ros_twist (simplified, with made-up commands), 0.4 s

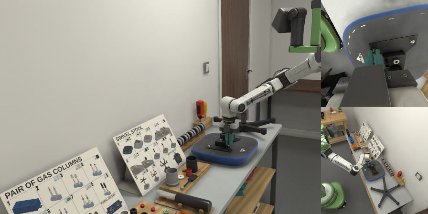R 791 -40 102, -1 0 -100, 100 -1 -1, 9. Base. Camera 266 1416 729, 54 -81 -25, -84 -54 -6

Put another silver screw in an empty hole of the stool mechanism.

twist: {linear: {x: 0.000, y: 0.000, z: -0.046}, angular: {x: 0.00, y: 0.00, z: 0.00}}
gripper: {position: 0.000}
cmd_vel: {linear: {x: 0.000, y: 0.000}, angular: {z: 0.000}}
